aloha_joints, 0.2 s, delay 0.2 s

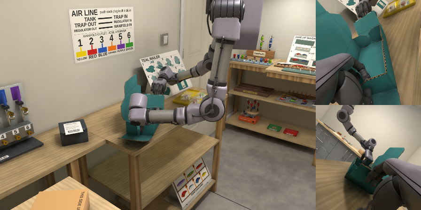R joints 5 25 56 -85 89 63, 387 -242 67, 6 53 -85, 7 84 53, 55, tips 15 12 124, 24 82 125, 5 82 125, -11 40 66, -27 38 60. L joints -2 7 85 -135 73 105, 391 112 29, -3 -5 -100, -40 92 -3, 0, tips 14 -38 108, 21 -50 109, 5 -45 63, -12 -43 55, -28 -40 51. Torso joints 777. Base. Camera 50 1217 638, 21 -90 -38, -97 -23 0
[-0.027, 0.122, 1.481, -2.350, 1.272, 1.838, 0.00, 0.014, -0.038, 0.108, 0.021, -0.050, 0.109, 0.005, -0.045, 0.063, -0.012, -0.043, 0.055, -0.028, -0.040, 0.051, 0.089, 0.437, 0.983, -1.486, 1.559, 1.094, 0.58, 0.015, 0.012, 0.124, 0.024, 0.082, 0.125, 0.005, 0.082, 0.125, -0.011, 0.040, 0.066, -0.027, 0.038, 0.060, 0.777, 0.000, 0.000, 0.000]

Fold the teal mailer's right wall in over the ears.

[-0.028, 0.120, 1.464, -2.349, 1.270, 1.833, 0.00, 0.018, -0.053, 0.099, 0.020, -0.036, 0.098, 0.005, -0.045, 0.063, -0.012, -0.042, 0.056, -0.027, -0.040, 0.051, 0.059, 0.380, 1.176, -1.551, 1.546, 1.245, 0.59, 0.015, 0.011, 0.124, 0.024, 0.082, 0.125, 0.005, 0.083, 0.125, -0.011, 0.040, 0.067, -0.027, 0.038, 0.060, 0.776, 0.000, 0.000, 0.000]
